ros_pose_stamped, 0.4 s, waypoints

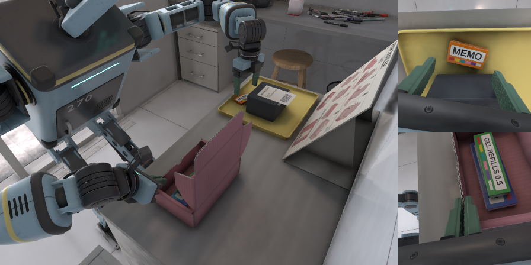R 495 -95 818, -1 71 -70, 100 0 -1, 2. L 468 408 831, -1 -2 -100, 25 97 -2, 85. Base. Camera 851 -364 1372, -47 58 -67, 80 60 -4
right_pose: {position: {x: 0.4949, y: -0.0954, z: 0.8176}, orientation: {x: -0.655, y: -0.649, z: -0.270, w: 0.276}}
right_gripper: {position: 0.0025}
left_pose: {position: {x: 0.4676, y: 0.4084, z: 0.8308}, orientation: {x: -0.126, y: -0.992, z: 0.012, w: 0.002}}
left_gripper: {position: 0.0850}
base: {forward: 0.0000, left: 0.0000, turn_left: 0.000}

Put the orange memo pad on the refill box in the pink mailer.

right_pose: {position: {x: 0.4949, y: -0.0955, z: 0.8176}, orientation: {x: -0.655, y: -0.649, z: -0.270, w: 0.276}}
right_gripper: {position: 0.0000}
left_pose: {position: {x: 0.4645, y: 0.4115, z: 0.7997}, orientation: {x: -0.136, y: -0.991, z: 0.008, w: 0.002}}
